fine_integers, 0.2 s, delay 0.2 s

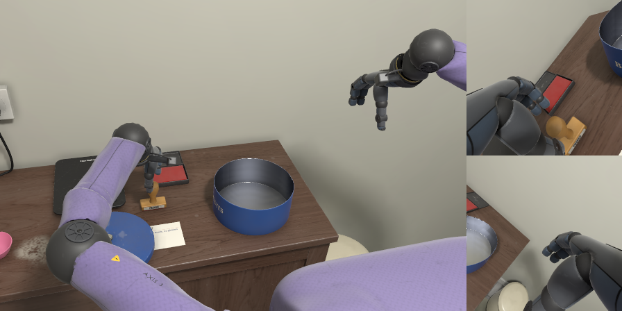R 563 -121 318, 0 0 -100, 100 0 0, 83, tips 17 -11 104, 26 92 107, 7 92 107. L 708 320 93, 1 0 -100, -96 29 -1, 50, tips 17 -7 106, 26 -73 107, 7 -73 107. Camera -135 405 784, 76 -26 -59, -27 -96 6
56252,-12120,31789,-22209,-22203,30,8260,1666,-1082,10422,2632,9174,10657,718,9174,10657,70806,32004,9347,-18636,25209,-65,4993,1675,-749,10559,2632,-7302,10662,718,-7302,10662

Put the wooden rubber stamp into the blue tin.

56258,-12093,31783,-22209,-22209,19,8260,1666,-1081,10422,2632,9174,10657,718,9174,10657,70770,31961,7095,-18625,25212,-69,4073,1682,-1114,10559,2632,-6939,10663,718,-6883,10662
